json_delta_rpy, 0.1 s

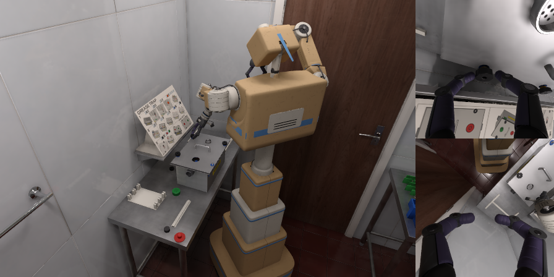R 349 -119 577, 0 0 -100, 9 100 0, 33, tips 0 -25 130, 0 24 130. L 455 258 210, 12 50 -86, -97 23 0, 36, tips 0 27 146, 0 -26 146. Base. Camera -969 749 1173, 77 -32 -55, -38 -92 0

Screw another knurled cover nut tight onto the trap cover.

{"left": {"position": {"x": 0.1, "y": 0.0, "z": -0.4}, "grip": 0.22, "thumb": {"thumb_x": 0.0, "thumb_y": -2.5, "thumb_z": 0.0}, "index": {"index_x": 0.0, "index_y": 2.1, "index_z": 0.0}}}
